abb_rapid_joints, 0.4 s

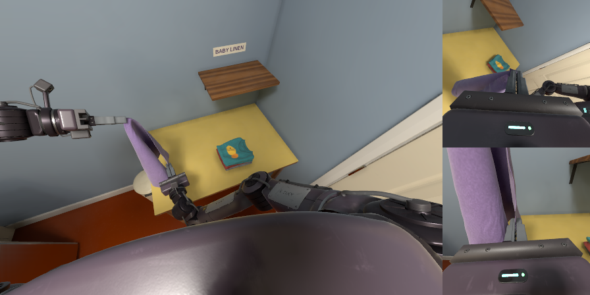R joints 36 -10 -124 55 77 -44 48, 466 171 226, 96 28 -7, 28 -96 0, 2. L joints 17 65 3 108 -70 31 96, 488 229 515, 30 -86 -41, -58 -50 64, 2. Torso joints 942. Base. Camera 125 -9 841, 54 -10 -83, -18 -98 0
T_ROB_R: MoveAbsJ [36.4,-9.9,-123.6,55.3,77.0,-43.8,48.0], vmax, fine, tool0;
T_ROB_R: g_MoveTo 1.8;
T_ROB_L: MoveAbsJ [17.0,65.4,3.0,108.1,-69.6,31.2,96.2], vmax, fine, tool0;
T_ROB_L: g_MoveTo 2.0;
Set_torso [942.5];
Set_base [0.0,0.0,0.0];

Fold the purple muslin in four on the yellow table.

T_ROB_R: MoveAbsJ [42.8,-4.0,-124.7,68.9,73.6,-47.3,48.5], vmax, fine, tool0;
T_ROB_R: g_MoveTo 0.0;
T_ROB_L: MoveAbsJ [17.8,65.4,2.0,108.4,-68.0,27.4,95.8], vmax, fine, tool0;
T_ROB_L: g_MoveTo 0.7;
